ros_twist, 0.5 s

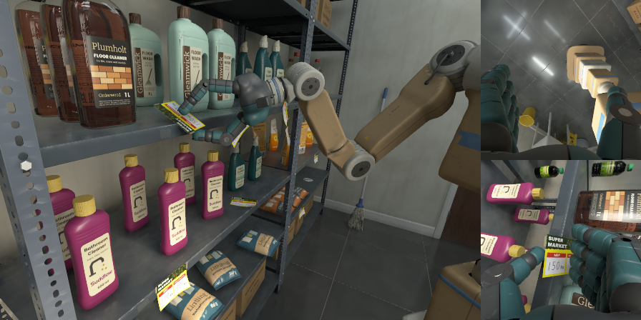R 719 -282 407, 93 -12 -34, 34 -5 94, 43, tips 0 -41 179, 43 27 183, 14 27 183, -14 27 183, -43 27 183. L 281 339 556, 0 0 -100, 0 -100 0, 156, tips 0 97 180, 43 -93 183, 14 -93 183, -14 -93 183, -43 -93 183. Camera 761 304 499, -24 -92 -31, -97 24 4

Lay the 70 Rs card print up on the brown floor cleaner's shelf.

right_twist: {linear: {x: 0.015, y: -0.006, z: -0.007}, angular: {x: 0.19, y: 0.23, z: -0.04}}
right_gripper: {position: 0.036}
right_thumb: {thumb_x: 0.000, thumb_y: 0.007, thumb_z: 0.001}
right_index: {index_x: 0.000, index_y: -0.002, index_z: 0.000}
right_middle: {middle_x: 0.000, middle_y: -0.002, middle_z: 0.000}
right_ring: {ring_x: 0.000, ring_y: -0.002, ring_z: 0.000}
right_little: {little_x: 0.000, little_y: -0.002, little_z: 0.000}
left_twist: {linear: {x: 0.000, y: 0.000, z: 0.000}, angular: {x: 0.00, y: 0.00, z: 0.00}}
left_gripper: {position: 0.156}
left_thumb: {thumb_x: 0.000, thumb_y: 0.000, thumb_z: 0.000}
left_index: {index_x: 0.000, index_y: 0.000, index_z: 0.000}
left_middle: {middle_x: 0.000, middle_y: 0.000, middle_z: 0.000}
left_ring: {ring_x: 0.000, ring_y: 0.000, ring_z: 0.000}
left_little: {little_x: 0.000, little_y: 0.000, little_z: 0.000}
